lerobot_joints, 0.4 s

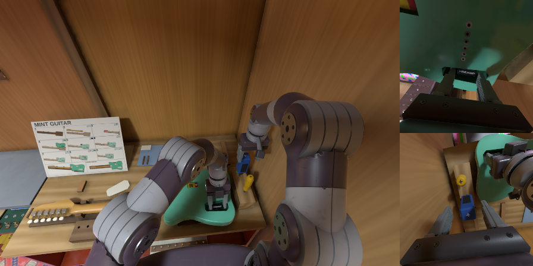R joints 9 10 22 98 0 49 -9, 431 -251 254, 1 0 -100, 0 100 0, 66. L joints -42 47 20 78 17 53 -151, 325 -116 81, -36 1 -93, -1 -100 0, 50. Torso joints 729. Base. Camera 24 -10 809, 71 -7 -70, -10 -99 0
{"right_j1.pos": 9.4, "right_j2.pos": 10.1, "right_j3.pos": 21.6, "right_j4.pos": 98.1, "right_j5.pos": 0.1, "right_j6.pos": 49.3, "right_j7.pos": -9.3, "right_grip.pos": 70, "left_j1.pos": -41.7, "left_j2.pos": 46.6, "left_j3.pos": 20.3, "left_j4.pos": 77.8, "left_j5.pos": 17.0, "left_j6.pos": 52.7, "left_j7.pos": -151.2, "left_grip.pos": 53, "t1.pos": 728.9, "forward.pos": 0.0, "left.pos": 0.0, "turn_left.pos": 0.0}

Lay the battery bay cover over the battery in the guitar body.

{"right_j1.pos": 9.3, "right_j2.pos": 10.2, "right_j3.pos": 21.6, "right_j4.pos": 98.0, "right_j5.pos": 0.1, "right_j6.pos": 49.3, "right_j7.pos": -9.2, "right_grip.pos": 70, "left_j1.pos": -38.9, "left_j2.pos": 43.4, "left_j3.pos": 20.1, "left_j4.pos": 79.7, "left_j5.pos": 17.9, "left_j6.pos": 53.6, "left_j7.pos": -149.5, "left_grip.pos": 53, "t1.pos": 728.9, "forward.pos": 0.0, "left.pos": -0.2, "turn_left.pos": 0.0}
